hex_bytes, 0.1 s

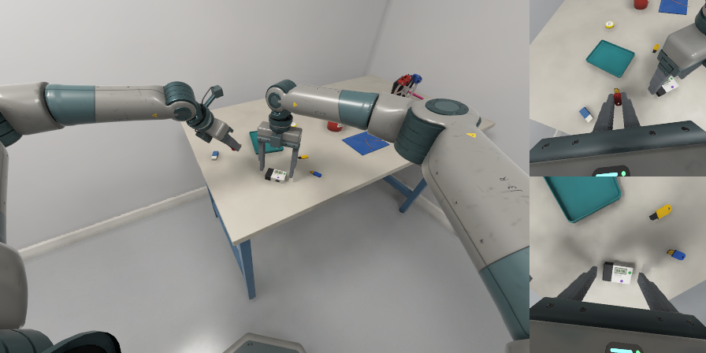R 42 489 527, -2 100 -4, 94 0 -33, 96. L -106 426 585, 37 81 45, 78 0 -63, 17. Camera 1325, 0 70 71, 100 0 0

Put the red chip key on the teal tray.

7D084E71D80080080040F8BB7F58CF80B8077F0FFC
